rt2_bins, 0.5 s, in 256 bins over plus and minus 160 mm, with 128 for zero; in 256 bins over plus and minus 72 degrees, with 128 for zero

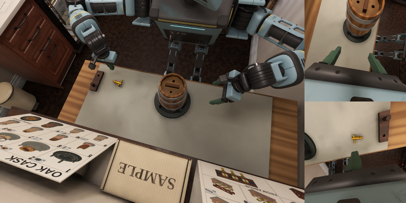R 399 -347 184, -1 0 -100, -1 -100 0, 0. L 456 184 241, 0 -50 -87, -100 0 0, 84. Base. Camera 790 72 929, -31 -19 -93, -27 96 -11

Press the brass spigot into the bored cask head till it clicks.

0 129 127 116 127 129 150 162 128 128 128 128 128 128 61 128 128 128
